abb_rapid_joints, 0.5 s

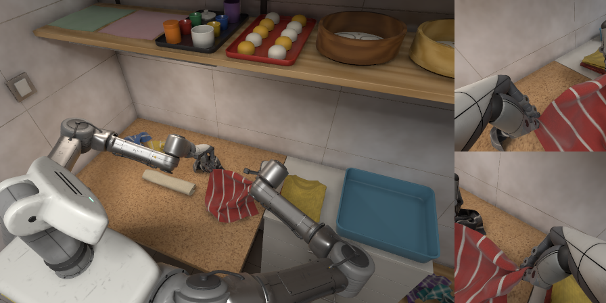R joints 48 53 -59 111 40 -58 70, 673 -153 924, -2 25 -97, 99 12 1, 0, tips 17 41 135, 26 51 135, 4 48 134, -11 47 60. L joints 72 50 -90 109 35 -50 95, 674 64 924, -2 -25 -97, -99 13 -1, 0, tips 17 -41 134, 26 -52 135, 8 -52 135, -11 -47 60. Torso joints 748. Base. Camera -28 -374 1806, 64 33 -69, 41 -91 -5
T_ROB_R: MoveAbsJ [48.1,52.7,-58.7,111.3,39.6,-58.5,69.6], vmax, fine, tool0;
T_ROB_R: g_MoveTo 0.0;
T_ROB_R: Set_thumb [16.9,40.7,134.7];
T_ROB_R: Set_index [26.4,51.0,134.6];
T_ROB_R: Set_middle [4.2,48.2,134.1];
T_ROB_R: Set_ring [-10.8,46.9,60.3];
T_ROB_L: MoveAbsJ [71.6,49.8,-89.5,109.0,35.0,-49.5,95.3], vmax, fine, tool0;
T_ROB_L: g_MoveTo 0.0;
T_ROB_L: Set_thumb [16.9,-40.6,134.5];
T_ROB_L: Set_index [25.6,-51.5,134.9];
T_ROB_L: Set_middle [8.2,-51.6,135.3];
T_ROB_L: Set_ring [-10.7,-46.7,60.4];
Set_torso [747.6];
Set_base [0.0,0.0,0.0];

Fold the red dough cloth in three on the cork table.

T_ROB_R: MoveAbsJ [49.4,49.0,-59.9,102.6,40.8,-55.5,66.1], vmax, fine, tool0;
T_ROB_R: Set_thumb [19.3,59.7,127.4];
T_ROB_R: Set_index [23.2,43.5,131.2];
T_ROB_R: Set_middle [5.2,42.5,130.8];
T_ROB_R: Set_ring [-10.8,46.3,60.4];
T_ROB_L: MoveAbsJ [70.9,46.1,-89.9,100.3,37.1,-45.1,91.7], vmax, fine, tool0;
T_ROB_L: Set_thumb [18.7,-59.7,127.4];
T_ROB_L: Set_index [22.5,-42.6,131.3];
T_ROB_L: Set_middle [6.0,-42.4,130.3];
T_ROB_L: Set_ring [-10.7,-46.1,60.6];
